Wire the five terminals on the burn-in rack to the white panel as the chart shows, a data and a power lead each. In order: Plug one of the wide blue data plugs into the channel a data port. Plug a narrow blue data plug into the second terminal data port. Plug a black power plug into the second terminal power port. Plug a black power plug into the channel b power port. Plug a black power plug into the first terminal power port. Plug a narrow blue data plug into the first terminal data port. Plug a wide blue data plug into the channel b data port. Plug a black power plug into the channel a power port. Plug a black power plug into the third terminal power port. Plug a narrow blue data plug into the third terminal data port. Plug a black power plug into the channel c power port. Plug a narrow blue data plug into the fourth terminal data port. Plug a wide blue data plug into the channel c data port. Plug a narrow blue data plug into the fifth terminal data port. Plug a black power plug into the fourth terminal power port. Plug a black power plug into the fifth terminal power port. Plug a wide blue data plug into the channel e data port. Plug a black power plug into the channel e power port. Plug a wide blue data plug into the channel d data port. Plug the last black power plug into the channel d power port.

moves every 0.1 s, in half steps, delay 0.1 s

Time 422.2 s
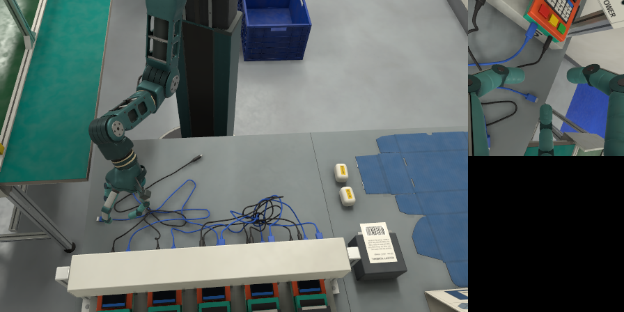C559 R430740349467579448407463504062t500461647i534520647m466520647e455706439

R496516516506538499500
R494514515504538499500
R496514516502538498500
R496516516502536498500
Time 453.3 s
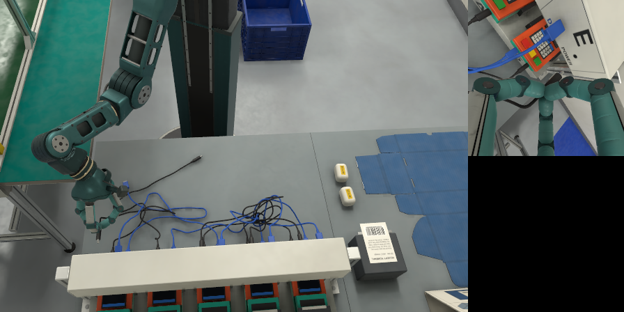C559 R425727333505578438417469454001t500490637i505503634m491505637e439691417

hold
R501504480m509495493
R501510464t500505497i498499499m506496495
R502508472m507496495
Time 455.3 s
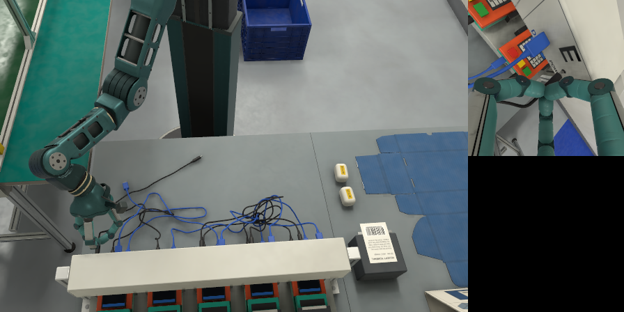C559 R425729323505578438417468454001t500490637i505503634m491505638e437685410

R501496492i495497497m510494493
R501498490t500508495i494497496m511494492
Rt500509494i493496495m512493491
Rt500510493i493496494m512493490
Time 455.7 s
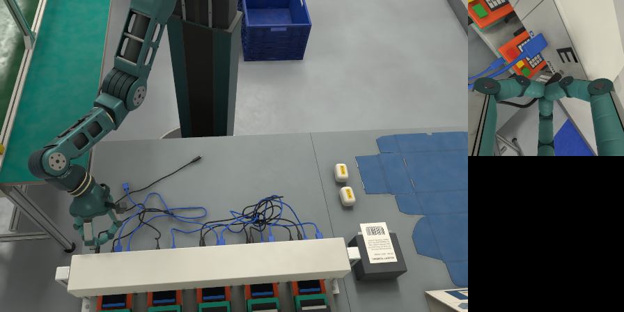C559 R425728323505578438417469454001t500490637i505503634m491505638e437684409

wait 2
R503500490
R504500486
R505500481
R506498473
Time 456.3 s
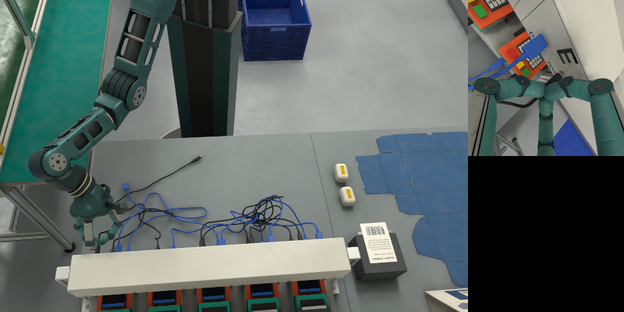C559 R425728323505578438417469454001t500490637i505503634m491505637e437684408

R506498471
R504498470
hold
hold
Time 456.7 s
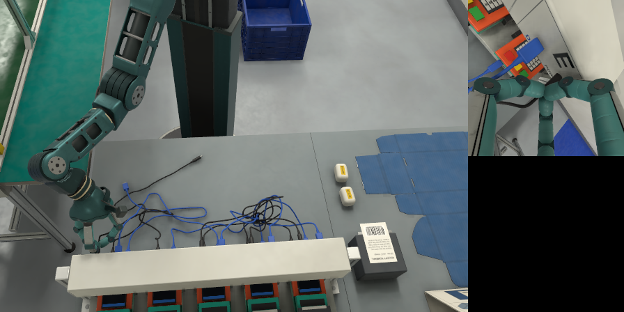C559 R426729321505579438417469454001t500490637i505503634m491505637e437682407

R502498486
R501498494
R500498502
R499498506
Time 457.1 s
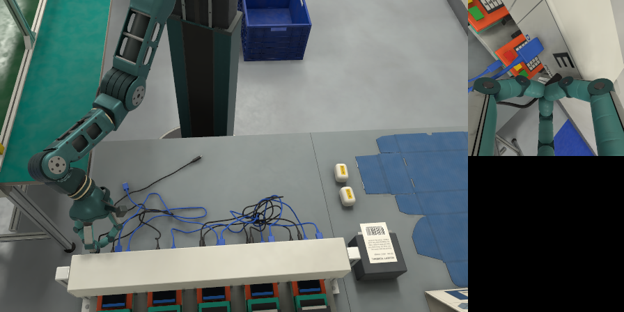C559 R426728321505578438417468454001t500490637i505503634m491505637e437684408

R499498508
Rt500508495i495497497m510494493
Ri495497496m510494492
Rt500509494i494496495m511493491
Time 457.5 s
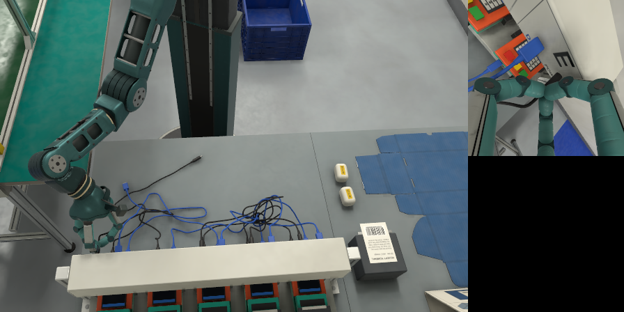C559 R426728322505578437417468454001t500490637i505503635m491505638e437684409

Ri493496494m512493490
Rt500506495i496498496m508495492
R499500504t500497497i505503499m499500496
Rt500489500i512507501m491505498
R499498504t500487501i513508502m490506499
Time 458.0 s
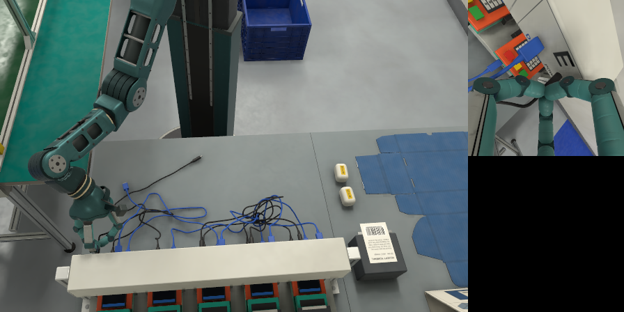C559 R425728322505578437417468454007t500487636i509505634m490506635e437684409

Rt500490501m490506502
Rt500496499m495503501
Rm499501500
Ri504502502
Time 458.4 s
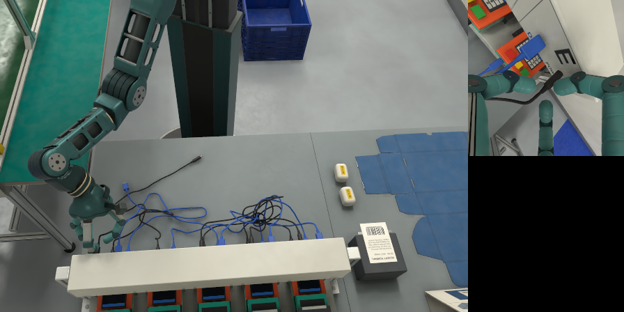C559 R425728322505578437417468454026t500478636i516510635m481511636e437684409

R500496502
R501490508i505503502
R499478518i504502502
R498468526i501501500
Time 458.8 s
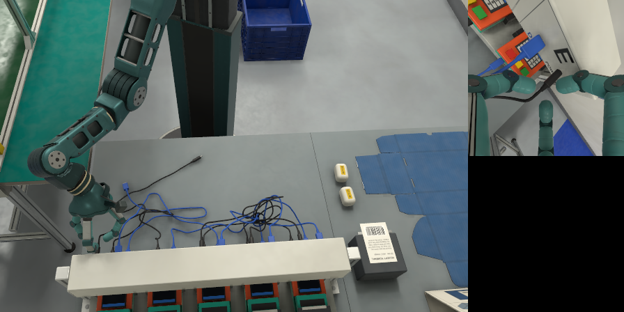C559 R425726324505578437417468454029t500477636i521512637m481511636e438686410

R497474520i499499500
R499490508
hold
hold
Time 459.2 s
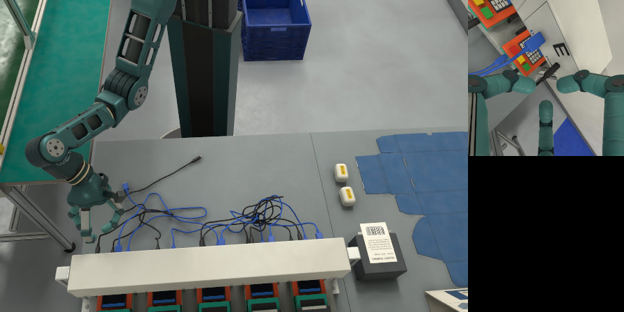C559 R425722327505578437417468454028t500477636i520511637m481511636e437687412

hold
hold
R502492502e500492500
R500478502e500480500
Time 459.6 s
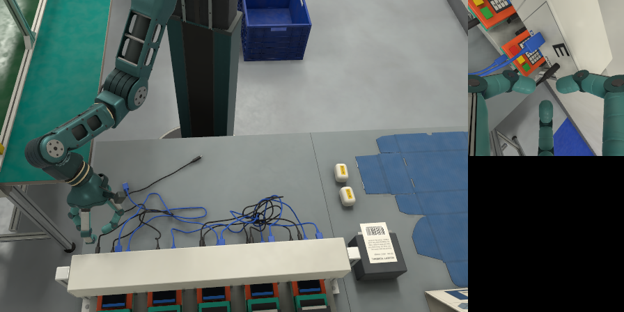C559 R425722327505578438417468454028t500477636i519511637m481511636e437686412

R500464500e498464500
R500452500e498456498
R500446500e498454498
R500450500e498456498
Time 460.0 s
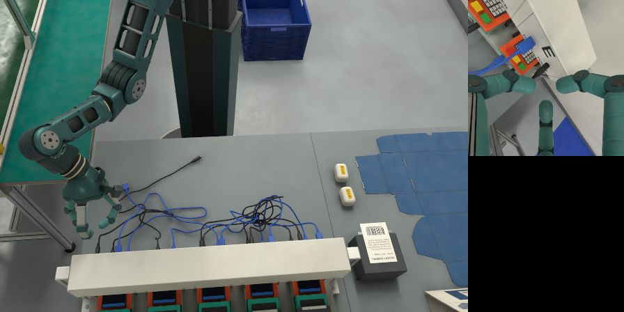C559 R425712327505578437417468454028t500477636i519511637m481511636e437678411

R500456500e500456498
R500458500e500456500
R500458500e500456500
R500464500e500458500
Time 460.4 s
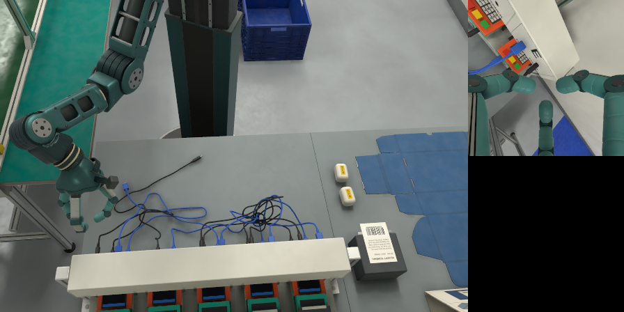C559 R425702327505578437417468454028t500477636i519511637m481511636e437668411

R500478500e502466502
hold
hold
hold
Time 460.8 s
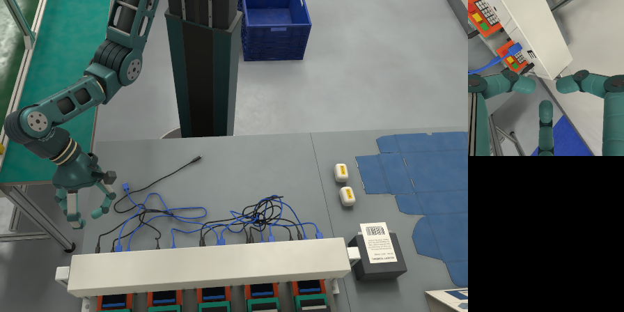C559 R425700327505578438417468454028t500477636i519511637m481511636e437664412

hold
hold
B497500500
B488500500
R502498502 B479500500
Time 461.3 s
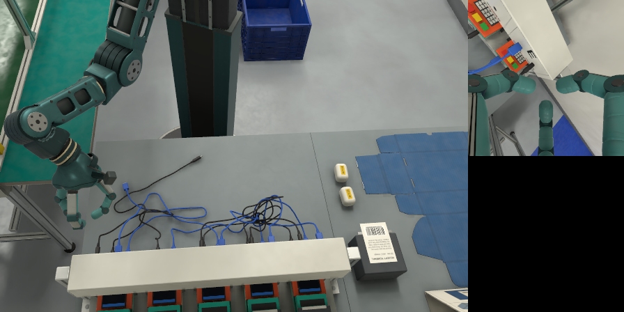C559 R425700327505578438417468454028t500477636i519511637m481511636e438664414

B478500500
hold
hold
hold
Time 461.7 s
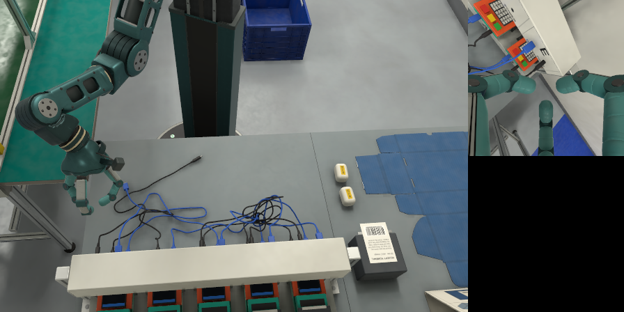C559 R428698336505577437417468454028t500477636i519511637m481511636e440664419

hold
hold
hold
hold
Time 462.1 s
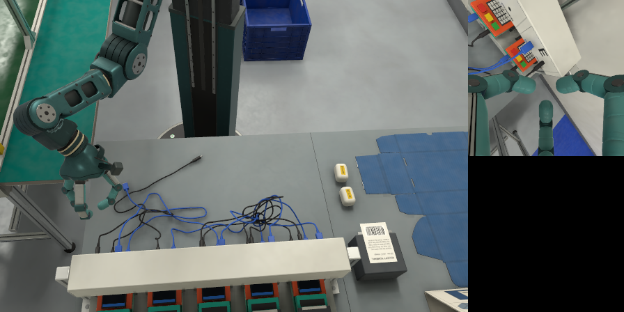C559 R427700333505578438417469454028t500477636i519511637m481511636e440664419

hold
hold
hold
R500520512t500497500i503501499m497502500
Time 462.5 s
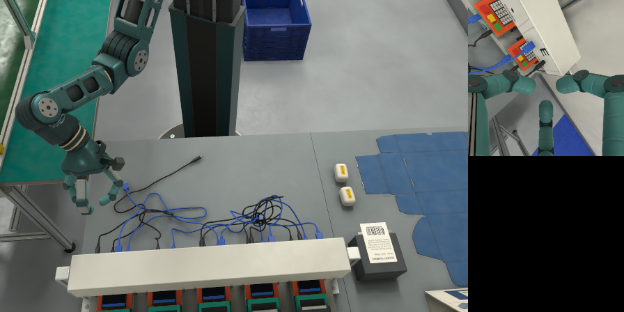C559 R428699334505578437417468454028t500477636i519511637m481511636e440664419

R505534531496502497500t500492500i507504499m492504500
R507538537485510494500t500488504i512507505m488507506
R507534535475516488500t500487510i513508511m487508511
R505534531474520486500
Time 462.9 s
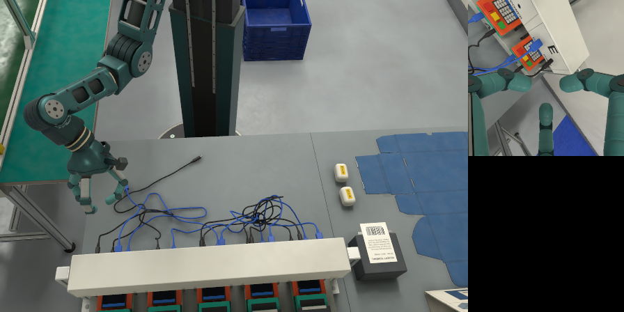C559 R429706339504573432414468460048t500468638i528516639m472516639e444673430

R504532527474522484500t500495506
R502530525476522482500
R505530523477522480500
R505528523479524481500
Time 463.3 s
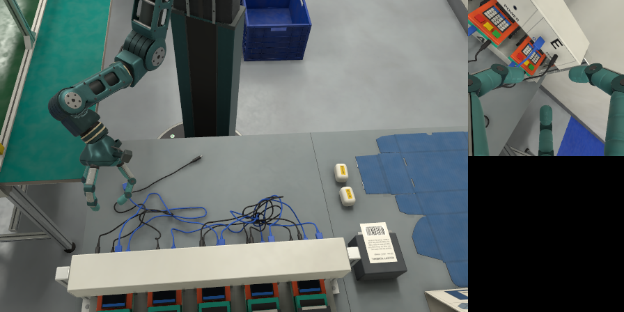C559 R429712345501559419406474480063t500461647i535520647m465520647e450681444

R505526523481526481500
R505524523481526479500
R505526521483528479500t500499500
R505526521485528482500
